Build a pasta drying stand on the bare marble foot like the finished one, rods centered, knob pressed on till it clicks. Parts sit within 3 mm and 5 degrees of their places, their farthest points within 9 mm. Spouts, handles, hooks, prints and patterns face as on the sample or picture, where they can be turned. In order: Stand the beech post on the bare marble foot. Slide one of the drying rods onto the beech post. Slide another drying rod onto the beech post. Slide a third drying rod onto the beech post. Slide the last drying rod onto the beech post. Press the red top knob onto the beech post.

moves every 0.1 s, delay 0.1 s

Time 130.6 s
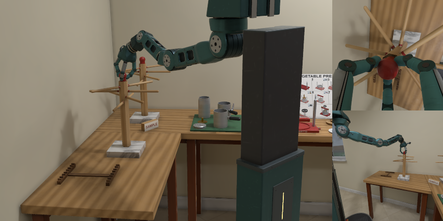C515 R443587760471594519578535449029t500477652i520511651m481511651e508558686

hold
hold
R501499500t500514494i484490492m517490491
R501500499t500501500i499500500m501500500
R501502499t500501500
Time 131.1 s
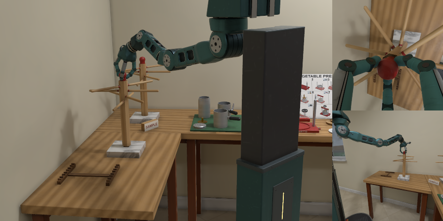C515 R443588760471594519579535449030t500477652i520512651m481511651e508558686

R501503499t500501499i499499499
R500503499t500502499i498499499m502499499
R500503499
R500504500
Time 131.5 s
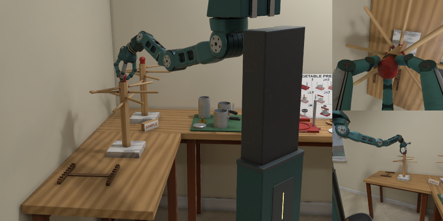C515 R443589759471594519578535449033t500475652i521512652m479512652e508558686

R501504500500500500500t500503499i497498499m503498499
hold
Rt500504499m503498499
R500501500i497498499
